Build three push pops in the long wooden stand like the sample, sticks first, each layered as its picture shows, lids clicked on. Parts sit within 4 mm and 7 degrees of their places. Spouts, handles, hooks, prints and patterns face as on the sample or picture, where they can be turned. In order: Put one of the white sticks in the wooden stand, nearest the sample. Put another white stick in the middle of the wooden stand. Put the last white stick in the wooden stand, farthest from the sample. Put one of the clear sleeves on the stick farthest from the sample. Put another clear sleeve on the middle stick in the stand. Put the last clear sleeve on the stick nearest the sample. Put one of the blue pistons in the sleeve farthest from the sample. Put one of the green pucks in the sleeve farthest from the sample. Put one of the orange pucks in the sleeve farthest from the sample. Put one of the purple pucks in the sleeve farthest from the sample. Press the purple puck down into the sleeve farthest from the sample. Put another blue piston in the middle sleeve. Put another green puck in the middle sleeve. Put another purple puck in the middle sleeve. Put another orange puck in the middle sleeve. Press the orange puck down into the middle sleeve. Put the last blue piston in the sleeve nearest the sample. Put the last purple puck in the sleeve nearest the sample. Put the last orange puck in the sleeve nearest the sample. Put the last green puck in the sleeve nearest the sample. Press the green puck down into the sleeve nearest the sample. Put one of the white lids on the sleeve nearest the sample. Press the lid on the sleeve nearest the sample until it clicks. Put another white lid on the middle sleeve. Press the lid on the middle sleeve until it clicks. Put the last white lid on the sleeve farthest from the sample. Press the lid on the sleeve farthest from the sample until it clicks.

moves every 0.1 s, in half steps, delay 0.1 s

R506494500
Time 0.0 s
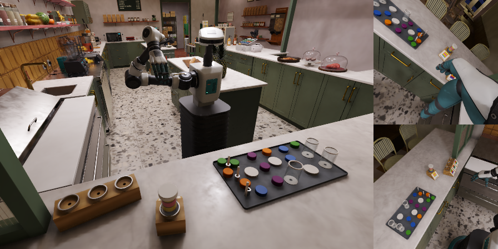C529 R470562487500600500538500408096t515488623i521606624m504606625r487607622l472604602e418574539

Rm500498500
Ri498500500m500481499r500489501l500498501
Ri496500500m500456485r500458494l502476507
Ri495500500m502446462r502437467l506446496
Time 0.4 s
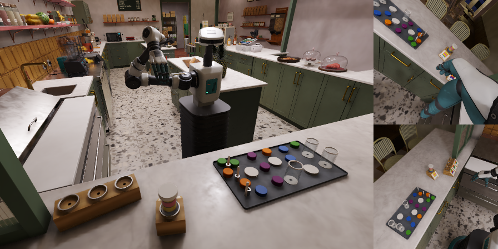C529 R470562487500600500538500408096t515488623i520606624m504592625r487598623l472602604e418575538

Rm502461457r503452448l507440467
Ri498500500m502484471l505464455
Rr501497481l501491466
Rm500499494l500501485
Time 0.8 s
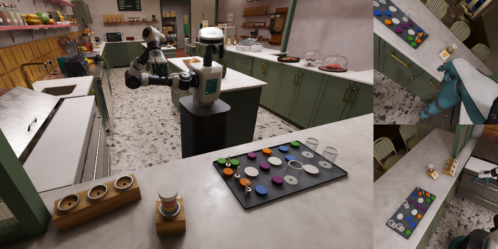C529 R470562487500600500538500408071t515488623i516605624m506544580r490540572l479537569e418575538

Rt500501500i500499500m500500495r500500495
Rt500512501i500489501r500501496
Rt500515501i500487501
Rt500514501i500485501
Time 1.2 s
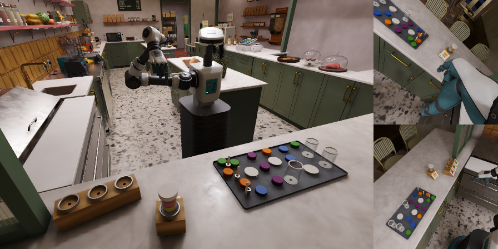C529 R470562487500600500538500408065t515492624i515601625m506543574r490540567l479539560e418575538

Rt500513500i500486500
Rt500513500i500487500
Rt500513500i500488500
Rt500511500i500488500
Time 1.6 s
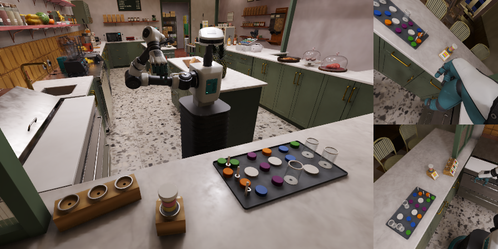C529 R470562487500600500538500408034t515513624i515580625m506543574r490540566l479538560e418575538

Rt500509500i500488500
Rt500509500i500490500
Rt500509500i500495500
R504488502t500504500i500497500e498492507
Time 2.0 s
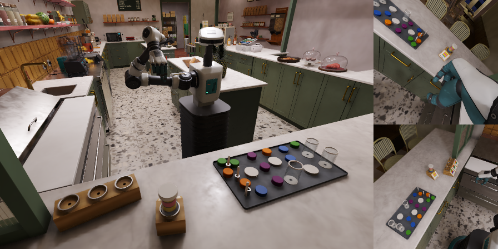C529 R470562487500600500538500408015t515525625i516566626m506543574r490540566l479538560e418575538

R504478502e496476517
R504464502t501507498i501491498m500500499r500500499l500501499e494456527
R505452503t500502499i500498499m500500501r499500500e492440531
R505442503t499500500i499502500m500500501e494412556
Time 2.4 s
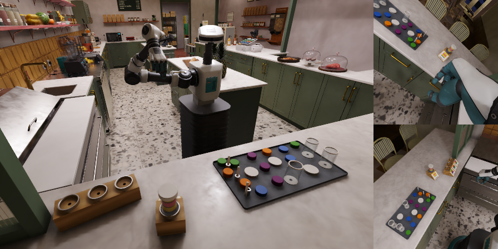C529 R470558487500600500538500408006t516531624i516560625m506543574r490540566l478539560e417569542

R506436500t499498501e501384579
R507438499e503400558
R507442499497500500500r501500500e501432523
R505450496e498454504
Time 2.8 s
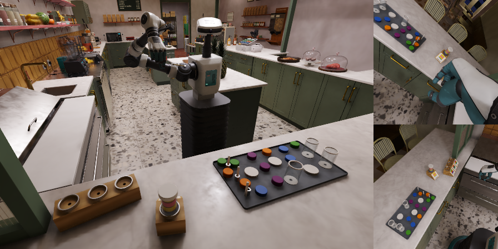C529 R470546488500600500538500408009t515529624i515564625m506543575r489540566l478539559e417546558

R503458495e497462497
R505460496e498466494
R506460498e496470490
R507458499e498464494
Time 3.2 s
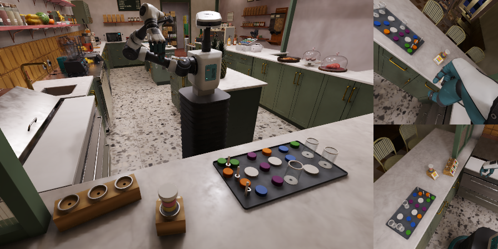C529 R470538487500600499538499408009t515529624i515564625m506543575r490540566l478539559e417535560

R507458499e497460497
R506460498e496470490
R506460498e496470490
R506460498e498464494
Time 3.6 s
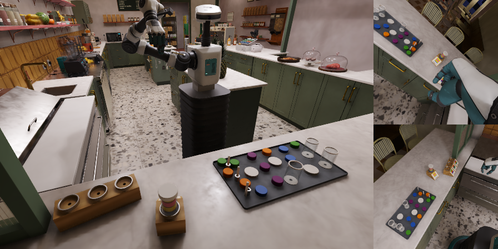C529 R470529487500600499538499408009t515529624i515564625m506543575r490540566l478539559e417526561

R506462498501500502500e498468491
R506462498e494478481
R506466498e487504458
R506476498e487518455
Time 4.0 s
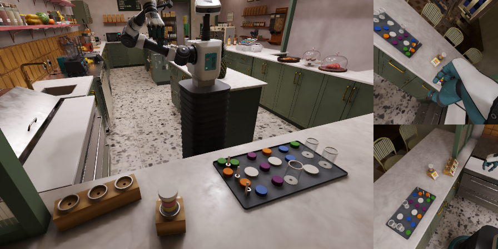C529 R470522487500600500538500408009t515529624i515564625m506543575r490540566l478539559e417517561

R506488495e495514473
Re499506493
hold
hold
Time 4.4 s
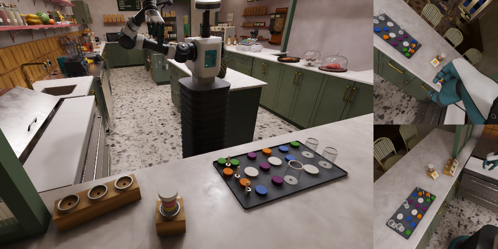C529 R470520486500600500538500408009t515529624i515564625m506543575r490540566l478539559e415518556

hold
R504494499
R505494496
R505494490499500498500
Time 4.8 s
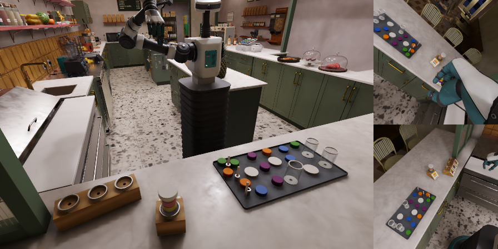C529 R470520487500600500538500408009t515529624i515564625m506543575r490540566l478539559e415518556

R505492485497500497500
R504490478496498495500
R502488472495498494500
R501488465492498494500
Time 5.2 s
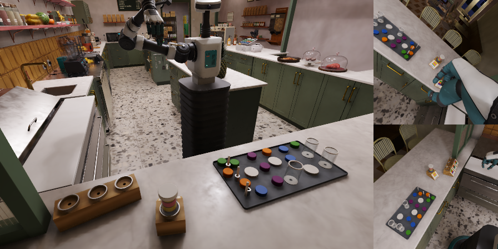C529 R470520483502600497539497408009t515529624i515564625m506543575r490540566l478539559e415520554

R500488457491498492500
R500488449489500491500
R499488445488500489500
R500490439489500488500e509542450
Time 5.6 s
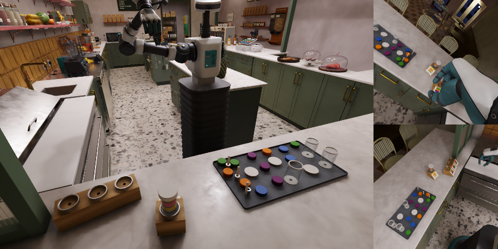C529 R469518474509599490539487409009t515529624i515564625m506543575r490540566l478539559e416526547

R500494433489500488500e511536455
R497498430488502486500e516542451
R498504425488502486500e521554442
R497510420489504488500e528556441
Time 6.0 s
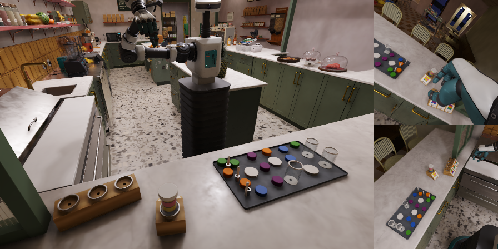C529 R468518461518597483537478410009t515529624i515564625m506543575r490540566l478539559e418535536

R501516416491506487500e532556440
R504526414491506487500e538558443
R506536413492506488500e542558445
R509544413495508488500e549558446
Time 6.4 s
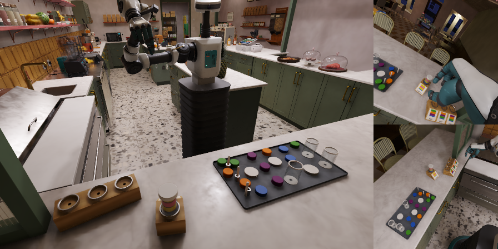C529 R468524441528593475531467411009t515529624i515564625m506543575r490540566l478539559e425548522

R514554413498508489500
R521564415499508490500
R528574420502508493500
R535582424505508496500
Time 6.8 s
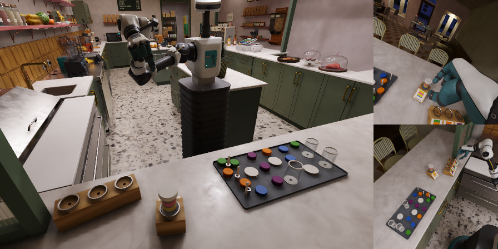C529 R471537422534590473523464409009t515529624i515564625m506543575r490540566l478539559e437561511

R544588432504508499500
R552594438506508500500
R556596448505506503500
R562596456508504506500
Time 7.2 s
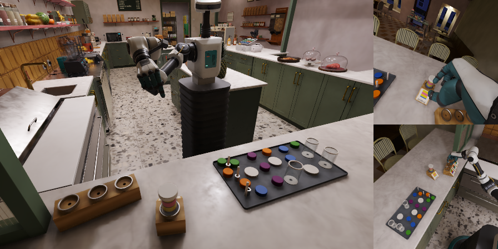C529 R480558407534591476518469407009t515529624i515564625m506543575r490540566l478539559e454573502

R569596463509504508500
R577594472509502511500
R580590483509500513500
R586586491509498513500
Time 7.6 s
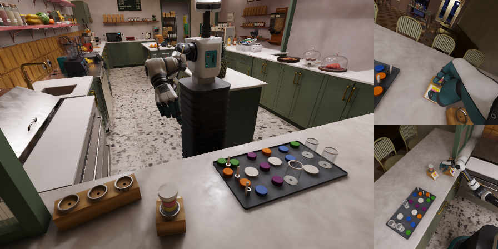C529 R495579399528594482518477405009t515529624i515564625m506543575r490540566l478539559e473582498

R587580499509496513500
R586574507509494513500
R586568513508492515500
R584560517508492515500
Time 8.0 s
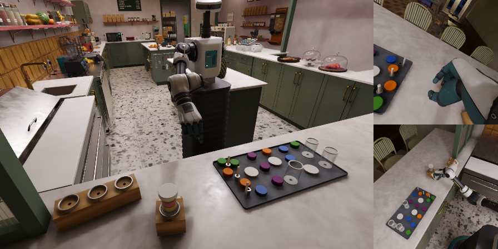C529 R513597399519598490524486404009t515529624i515564625m506543575r490540566l478539559e491587499

R581552519508492515500
R574544520506492513500
R568540523505492512500
R561534524505490512500
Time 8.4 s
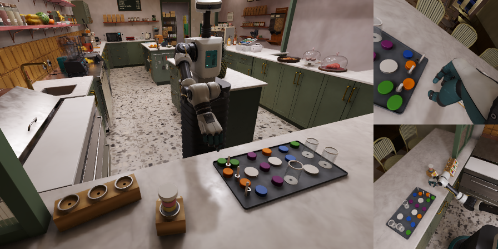C529 R530609403509600496531494405009t515529624i515564625m506543575r490540566l478539559e506589501

R554526522504492510500
R547518520502494509500
R537514518501494507500
R527510513501494504500
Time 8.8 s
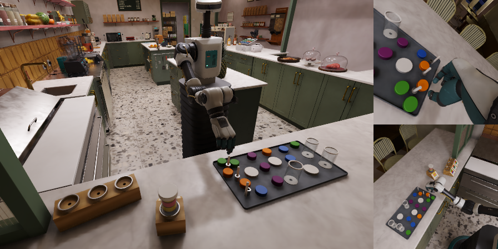C529 R541615407502600499537499407009t515529624i515564625m506543575r490540566l478539559e515590504

R519506510
R508500506500500503500
hold
R503496503500500500500
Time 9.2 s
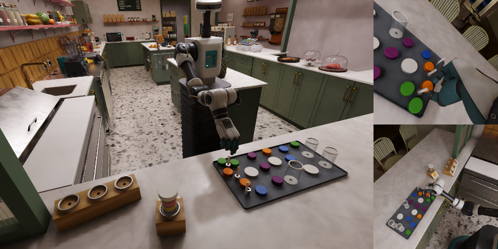C529 R544617408500600500538500408009t515529624i515564625m506543575r490540566l478539559e518590505

hold
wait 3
R501492507
hold
hold
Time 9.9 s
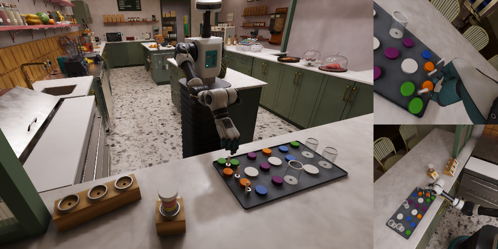C529 R544617408500600500538500408009t515529624i515564625m506543575r490540566l478539559e518590505

hold
R502514506
R504532510
R502542509
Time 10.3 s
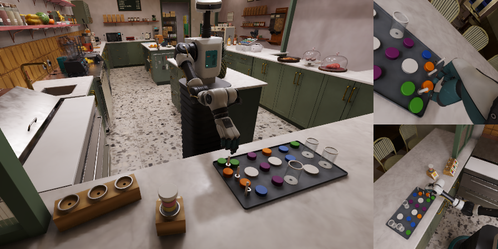C529 R544618409500600500538500408009t515529624i515564625m506543575r490540566l478539559e518591505

R501534504500498500500
R500520503
hold
hold
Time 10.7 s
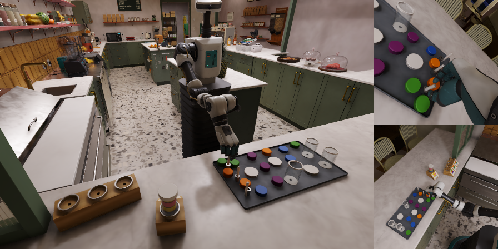C529 R544625409500600500539500408009t515529624i515564625m506543575r490540566l478539559e517593507

hold
Rt500505500i500497500
hold
Rt500505500i500496500
Rt500505500i500496500
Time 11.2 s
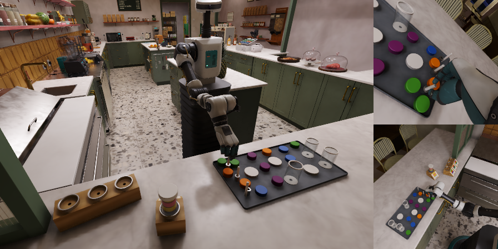C529 R544626409500600500539500408004t515534624i515561625m506543575r490540566l478539559e517593507

Rt500505500i500496500
Rt500505500i500496500
Rt500502499i500499499
Rt501505498i501495498m500500498r500500499
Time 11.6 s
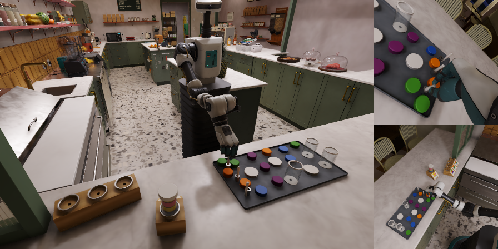C529 R544626409500600500539500408000t515537625i516558626m506543575r490540566l478539559e517593507

Rt501509496i502490496m500500497r500500497l501500497
Rm500500497
R503484503i501491497m500500497r500500497
R503460503m500500497r500500497l500500498
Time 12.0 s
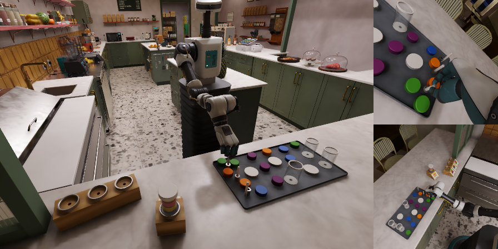C529 R544626409500600500539500408000t515538624i516557625m506544572r491540563l479540557e517593507

R495442504m500500497l500500498
R487440506m500500497r500500497l500501498
R465444512500502500500
R435450517500504500500m500500497r500500497l500501498
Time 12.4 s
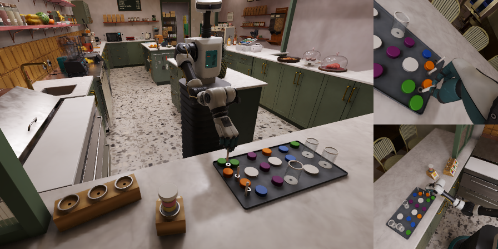C529 R542615410500600500539500408000t515538624i516557625m506544568r491540560l479540554e517592506

R409458521501506502500
R399466525501506502500m500500497r499501498l500501498
R396472524500504500500
R398476526500504500500m500501498r500501499l500501499
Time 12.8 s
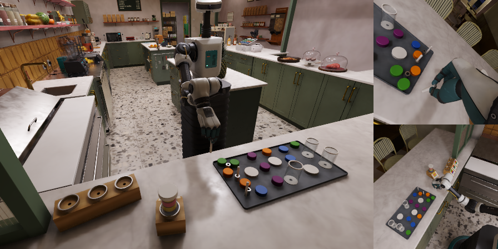C529 R523607414500600500535500406000t515538624i516557625m506544565r490541557l478541552e505595505

R395478526500506500500
R398480526500506500500m500501499r500502499l500500499
R396482524
R395484526502504499500
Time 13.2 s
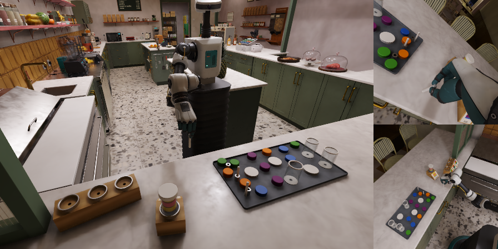C529 R500603419500600500532500405000t515538624i516557625m506545563r490542556l478542551e484598507

R395486526502506499500
R396490524500506500500
R411494523
R434498518500502500500
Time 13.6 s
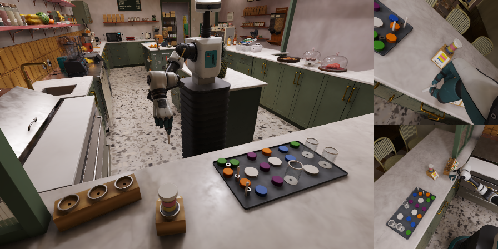C529 R479602423500600500528500404000t515538624i516557625m506545563r490543556l478542551e456593514

R460498512
R484498506
hold
hold
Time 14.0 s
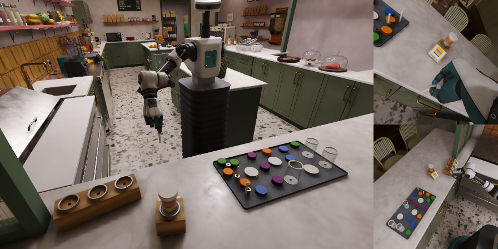C529 R469602426500600500528500404000t515538624i516557625m506545563r490543556l478542551e443587520

hold
R501496502
hold
B502495502
B505485504
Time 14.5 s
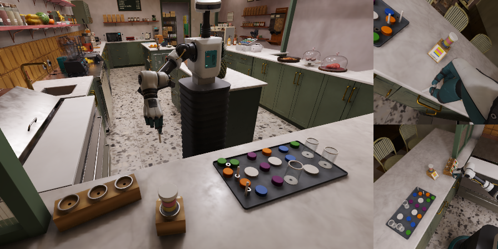C529 R469602426500600500527500404000t515538624i516557625m506545563r490543556l478542551e443587520

B508474507
B511465510
B514458512
B516452513
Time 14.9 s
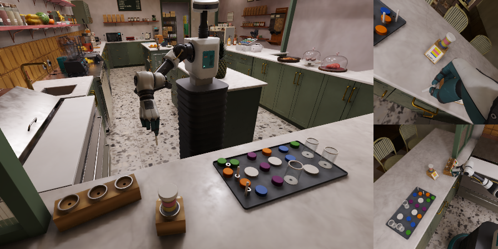C529 R465601419500600500529500404000t515538624i516557625m506545563r490543556l478542551e436587511

B517448515
Rt502509498 B518445516
B518446515
B518448514
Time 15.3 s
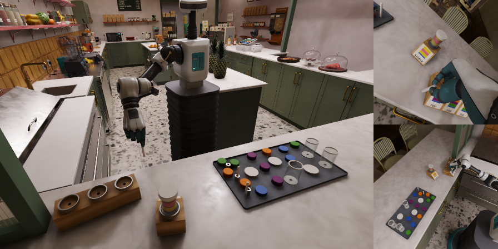C529 R454602399500600500534500406000t515538624i516557625m506545563r490543556l478542551e422587491

B516452514
B514458512
B511465510
B508474507
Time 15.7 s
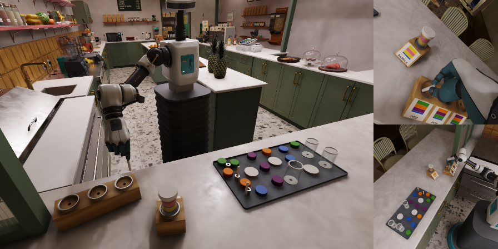C529 R446602383500600500537500407000t515538624i516557625m506545563r490543556l478542551e410587472

B505484505
hold
hold
R502498506 B500500500
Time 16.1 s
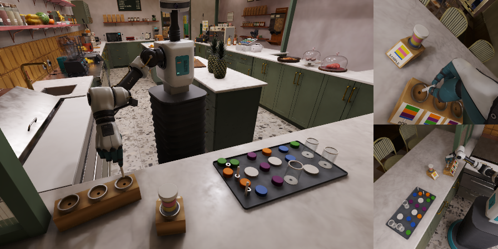C529 R443602374500600500539500408000t515538624i516557625m506545563r490543556l478542551e405587464

R497516503
R489538496
R490542495
R497534500
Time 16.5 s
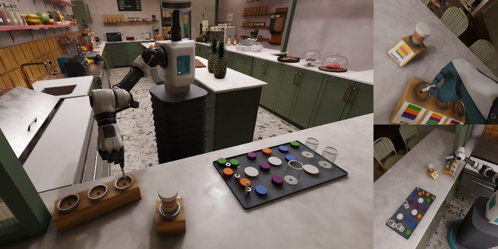C529 R443606375500600500539500408000t515538624i516557625m506545563r490543556l478542551e405588466

R504526505
R505524503
R503532503
R501544504
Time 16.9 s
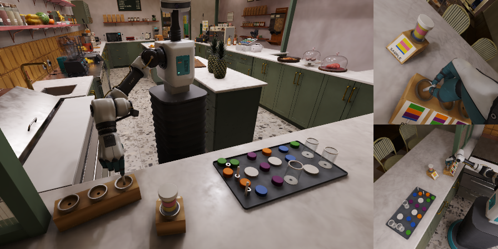C529 R442613374500600500539500408000t515538624i516557625m506545563r490543556l478542551e405591468

R501544504
R501538502
R503522503
hold
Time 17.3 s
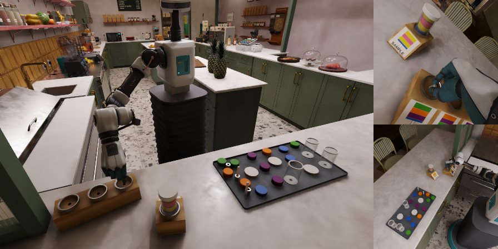C529 R442622375500600500539500408000t515539624i516557625m506545563r490543556l478542551e407594470

hold
R501496504
Rt502506498i501494498
Rt500502499i500498499
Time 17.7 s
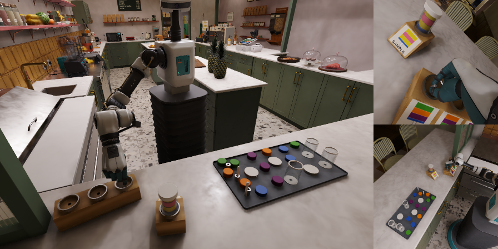C529 R442624375500600500539500408000t515539624i516558625m506545563r490543556l478542551e407595471

Rt500499500i500501500
Rt500497500i500503500
Rt501495500i500504500
Rt500492500i499506500m500499505r500500503l500498504
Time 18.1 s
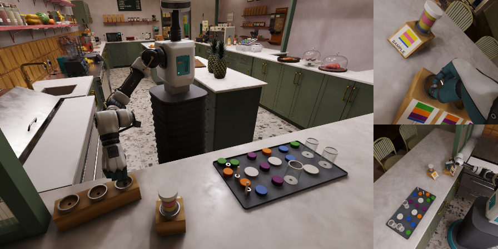C529 R442624375500600500539500408001t515537624i516560625m506545563r490543556l478542551e407595471

Rt500494500i499503500m500500505r500499504l500499503
Rm500500505r500498507l501498505
R501492502t500496501m500501504r500499504l501500503
R501476502t500496501m500498505r500501503l500500503
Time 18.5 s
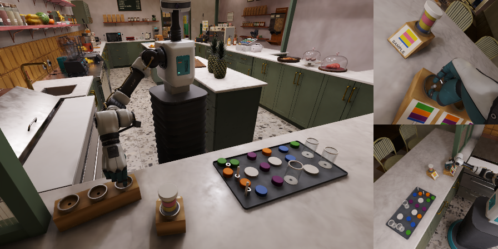C529 R442624375500600500539500408007t515532624i515565625m507545569r490541562l478540555e407595471

R504458505t500496501r500500502l500500502
R521454511m500499503
R541462520500498500500t500501500l500500501
R569472524500496500500t500501500r500499501l501500501
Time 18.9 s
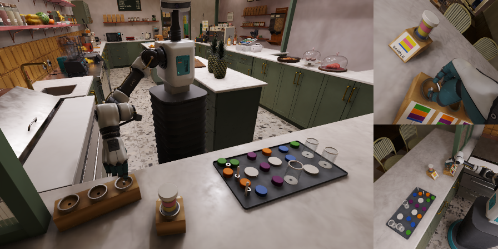C529 R445616376500600500539500408010t515529625i515564625m507543573r490541564l478540558e406593469

R590480527500494500500
R605486525500494500500r500500501
R606490521500494500500r500500501l500499501
R607492515500494500500
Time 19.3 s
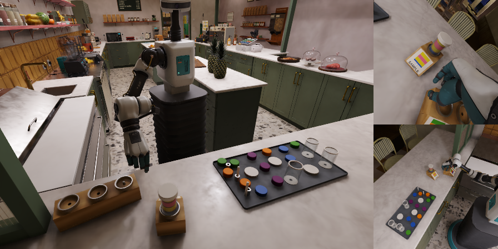C529 R464613381501600500543500409009t515529625i515564625m507543574r490540565l479539559e422602467

R607496513501494502500
R607496507
R606498505500496500500
R606498503498494501500
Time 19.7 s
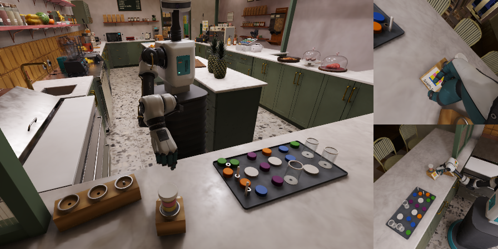C529 R487613382500600501546500411009t515529625i515564625m507543574r490540566l479539560e450607466

R606500497498494501500
R605500493499496498500
R604500491499496498500
R604500488500496500500
